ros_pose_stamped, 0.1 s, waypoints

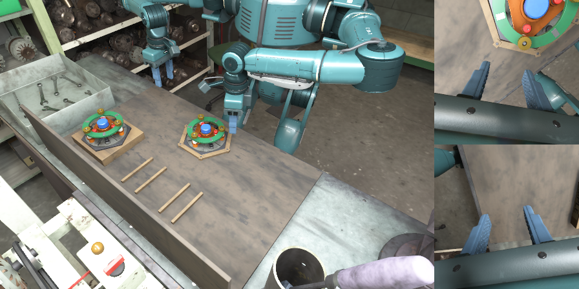R 321 -268 137, 0 -1 -100, 100 -4 0, 50. L 377 36 113, 0 1 -100, -92 -38 0, 50. Base. Camera 933 313 650, -60 -36 -71, -52 86 0
right_pose: {position: {x: 0.3213, y: -0.2679, z: 0.1372}, orientation: {x: 0.722, y: 0.692, z: -0.004, w: 0.002}}
right_gripper: {position: 0.0497}
left_pose: {position: {x: 0.3772, y: 0.0359, z: 0.1132}, orientation: {x: -0.831, y: 0.556, z: 0.002, w: 0.004}}
left_gripper: {position: 0.0495}
base: {forward: 0.0000, left: 0.0000, turn_left: 0.000}

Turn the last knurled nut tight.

right_pose: {position: {x: 0.3211, y: -0.2678, z: 0.1373}, orientation: {x: 0.723, y: 0.690, z: 0.000, w: -0.001}}
left_pose: {position: {x: 0.3811, y: 0.0817, z: 0.1279}, orientation: {x: -0.866, y: 0.500, z: 0.000, w: 0.002}}
left_gripper: {position: 0.0522}
base: {forward: -0.0002, left: 0.0000, turn_left: 0.000}
